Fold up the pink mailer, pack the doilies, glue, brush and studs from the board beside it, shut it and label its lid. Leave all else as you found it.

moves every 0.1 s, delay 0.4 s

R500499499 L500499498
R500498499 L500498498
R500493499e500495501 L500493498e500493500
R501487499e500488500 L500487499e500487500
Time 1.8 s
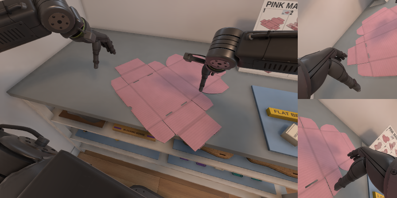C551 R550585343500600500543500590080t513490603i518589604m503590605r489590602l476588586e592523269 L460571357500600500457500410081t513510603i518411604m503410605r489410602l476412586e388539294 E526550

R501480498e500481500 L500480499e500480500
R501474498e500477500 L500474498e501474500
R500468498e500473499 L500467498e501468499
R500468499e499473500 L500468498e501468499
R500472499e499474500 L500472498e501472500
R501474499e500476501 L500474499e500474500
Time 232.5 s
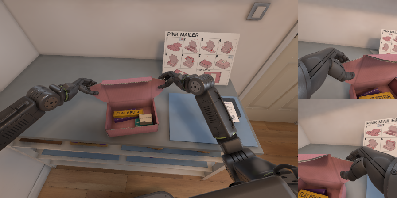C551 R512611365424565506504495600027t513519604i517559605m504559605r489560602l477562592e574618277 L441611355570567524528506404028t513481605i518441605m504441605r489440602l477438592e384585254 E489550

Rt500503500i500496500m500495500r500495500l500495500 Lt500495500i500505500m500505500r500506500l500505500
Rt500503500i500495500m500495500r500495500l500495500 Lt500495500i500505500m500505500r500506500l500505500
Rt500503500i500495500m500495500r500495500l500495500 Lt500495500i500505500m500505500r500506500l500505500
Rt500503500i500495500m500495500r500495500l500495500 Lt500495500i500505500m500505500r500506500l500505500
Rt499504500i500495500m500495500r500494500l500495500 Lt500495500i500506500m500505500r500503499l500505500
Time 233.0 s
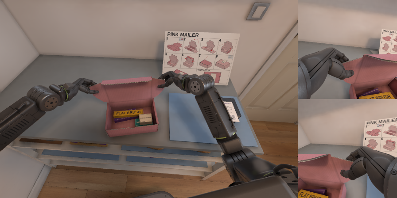C551 R512612365424565506504495600017t513524604i517554605m504553605r489553602l477555592e574618277 L441612356570567524528506404014t513474605i518448605m504448605r489448602l477445592e384585254 E489550

Ri500495500m500495500l500495500 Lt500494498i499504499m500501499r500503499l500506500
Rt500504500i500495500m500496500r500500499 Lt502482492i499508496m500503497r501504498l500505500
Rt500504500 Lt503472485i499513493m500506496r501505498
Rt501506498i500497498m500499499r501498499l500496500 Lt504469483i499514492m500508496r501506497
Rt502517493i499491495m500495497r501498499 Li497515492l500501500
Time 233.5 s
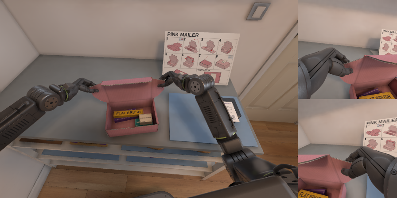C551 R513611365424565507504495600004t513529604i517546605m504545605r489545603l477546592e574618277 L441611356570567524528506404001t513469605i518455606m504455606r489455603l477453592e384585254 E489550

Rt504527486i499485492m500492495r501497499 Lm501508496
Rt504528485i499484492m500491495r500496498
Ri499483492m501490495r500497499l500499500e519490505 Li498516492
Re537478511
Rt503527486r501497499e549468515
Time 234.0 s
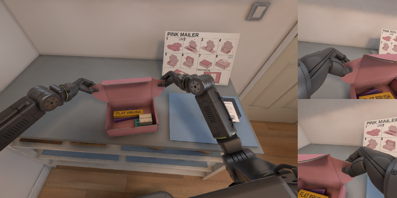C551 R512612365424565506504495600000t513532604i517543605m504544605r490544602l476542592e574618277 L441612355570567524527506404000t513466604i519456605m503455605r489455602l476458592e384585254 E489550

Re549461517
Re544458518
Re539456518
Re533455519
R502500497500503502500e524466512 L501500497500496499500
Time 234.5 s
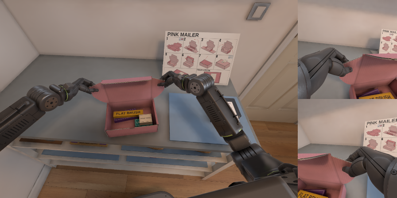C551 R512611365424565507504494600000t513533603i518543605m504543605r489544602l476540592e583613279 L441611355570567524527506404000t513465604i517456605m504455604r489456602l476458592e384585254 E489550

R502501495500509504500e510490500 L501501495500490496500
R501502493500516506500e497513488 L502502493501484494500
R500502491501520508500 L503503491503480492500
R500503490501522508500 L503503491504478492500
R499503490502522509500 L504503490504477491500
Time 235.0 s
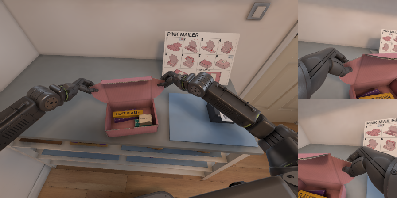C551 R512612364424564508506494600000t513533603i518543605m504543605r490544602l476540592e599595285 L441612355570567526530506405000t513465604i517456605m504455604r489456602l476458592e384586253 E489550

R498503489502523509500i498484492m500490494r500496498l502498499 L505503491505477491500
R497503489503523510500 L506503490505477491500r501505498l502502499e529539485
R495503488503523510500 L508503490506478491500
R494504489504523510500i498485492m501491495l505498499 L509503491506478491500
R492504489504523510500e453533469 L511503491507477491500t503471484i499515493m500507497l505502499
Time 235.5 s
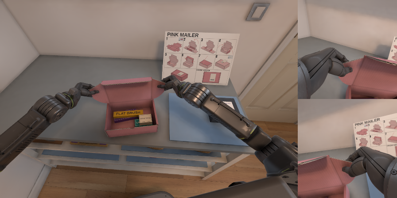C551 R512612363423557528530494595000t513533604i518542605m504543605r490544602l476540592e595605279 L441612353567559545552506415000t513466604i517456605m504455604r489455602l476458592e388596248 E489550

R490503489505523510500t503528485r501498499l507498499 L512503492508477492500
R489502488506522510500 L514501492509477492500
R487501487507522509500e447520472 L516500491509478493500e555531492
R485501487507522509500e453514480 L519500491509479493500r501502499l502500500e555526494
R483501487507520508500t502528485l506500499e461508489 L521501492508480494500e554521496
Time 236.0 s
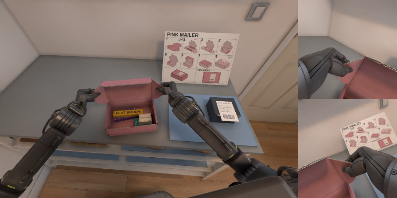C551 R511612359430546554559495581000t513532604i518541605m505542605r489543601l474541592e579620267 L443612350554549568576505436000t513466604i517456605m503456604r489456602l475459591e401611242 E489550

R484502486506517506500e472505493 L520502492507484496500i498516492r500501500l499499500
R489504483503511504500l502502500 L517504488504489498500
R494506481501506502500l497503500 L513506483i498518491
R497508479499502500500 L510508481500498499500
R497510479 L509510481499500500500t502473485i498520490m501509496
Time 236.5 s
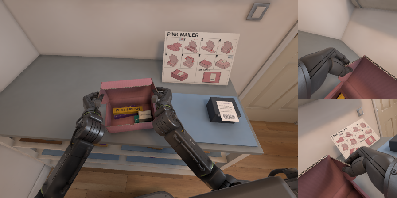C551 R507613355445533577581497559000t514532604i519542605m506543604r490542600l478538591e561627258 L448613347534536587593503463000t513466604i518455605m503456604r490457601l478459591e422624238 E489550

R498512480 L508512482498501500500
R498514482498499499500t501527486i497481491m498489494l500501501 L508515483
R499516483497498498500 L507516484497502500500
R499517484496498498500 L507518485497502500500t502474486i499519491m502510495r501503499e496499486
R500519486496498498500t502526486i498482491m499488493l500499500 L506519486496503501500e494499487
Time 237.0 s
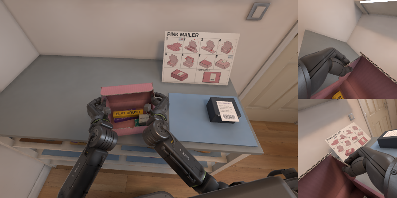C551 R506615348454530583587498549000t514533604i519544606m506544605r490542600l478541591e557628252 L451615341523533592597503474000t513464604i518453606m502454605r489457602l477459591e431627233 E489550

R500520487496497498500 L505520487496504501500e492498487
R501521488496496498500i498480490m500488494 L503521488496505501500i500522489m500511494
R502519491497496499500m503490495 L502518491497505500500
R501513494 L503513494
L503508497i499520490r500502499
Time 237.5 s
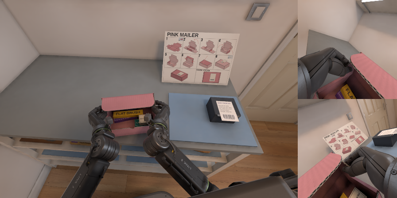C551 R506621341454533582587497549000t513533603i518545606m502544605r490542601l477542592e560628245 L452622334523536590596504474000t513464604i516453606m504453606r490457602l477459591e430627225 E489550

Rm499488493l500499500
R500503499
Li497519491
Rt501521490i498484493m497489494
Rt500509497i499494498m498495498
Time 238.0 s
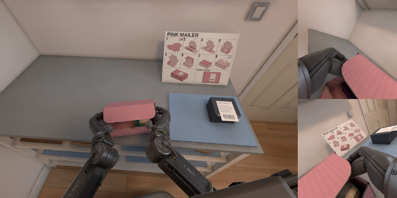C551 R507626339453535581586497552000t513533603i518545606m505545606r490542600l477541592e562628243 L452626332525538589596504471000t513465604i517453606m502454605r490457602l477459591e428626222 E489550

Rt500499500i499500500m501501500l500501500 Lt500474486i497521490m502510495
Ri499501500r500502500l500502500
Rt500498500i500501500m502503500r500503500l500503500
Rt500498500i500502499m501503500r500504500l500503500 Lt500474486m503511494
Rt499495500i500505499m501506500r500506501l500506500
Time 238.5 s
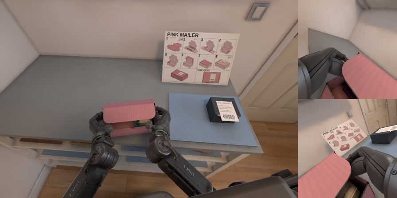C551 R507627338452535581586497552001t514532604i518546606m505545606r490542600l477541592e563628243 L452627331525538589596504471000t514465604i519453606m502455605r490457602l477459591e428626222 E489550

Rt499494501i500509499m500508500r500509501l500512500
Ri499510499m498506500r499508501
Ri499505500m497503500r499506501l500508500 Lm500510495r500501500
R501499498t499498500i499501500r499504501l500505500
R502498491499498499500t499496500i500502501m498504500r500506501l500506500e508498497
